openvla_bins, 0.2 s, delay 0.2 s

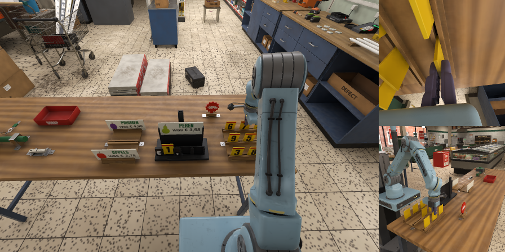R 287 -21 823, 1 69 73, -2 -73 69, 4. Camera 1519, 0 -69 -73

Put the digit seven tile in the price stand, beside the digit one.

124 117 108 128 128 128 0
